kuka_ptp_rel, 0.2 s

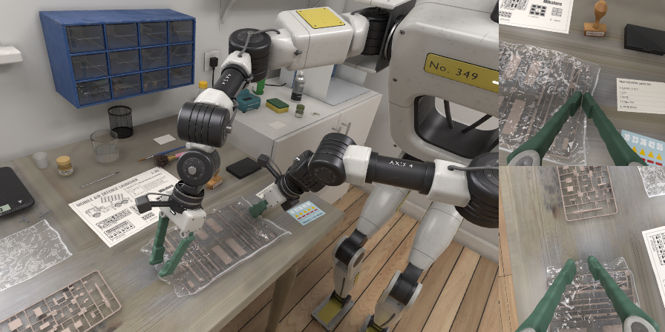R joints 112 26 -99 58 -57 -13 123, 793 -303 36, 37 -2 -93, -3 -100 1, 25. L joints 98 -18 -89 58 -53 -12 -115, 488 -295 27, 0 -53 -85, -100 0 0, 1. Torso joints 393. Camera 1053 112 630, -65 -52 -55, -68 72 12

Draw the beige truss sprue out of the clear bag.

R: PTP_REL {A1 0.75, A2 -0.20, A3 -0.85, A4 -1.45, A5 -0.19, A6 3.66, A7 -6.35}
R: GRIP(18.6)
L: PTP_REL {A1 0.08, A2 0.01, A3 0.06, A4 0.11, A5 -0.10, A6 -0.02, A7 0.11}
L: GRIP(0.0)
